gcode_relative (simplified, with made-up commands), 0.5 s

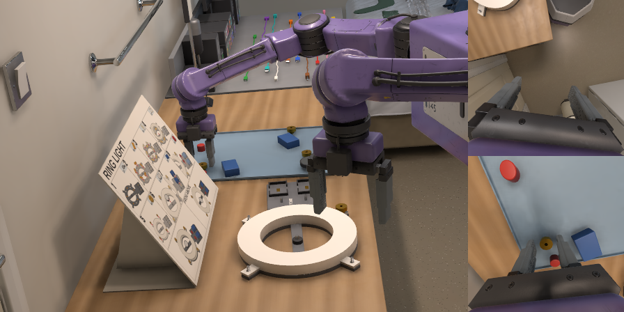R 554 -507 27, 0 0 -100, -91 41 0, 42. L 472 328 281, 0 0 -100, -72 69 0, 94. Base. Camera 855 1316 868, -19 -89 -41, -96 26 -12

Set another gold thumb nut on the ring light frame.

T1 G91 G1 X0.1 Y0.5 Z-1.4 A0.0 B0.0 C0.0 S17.0
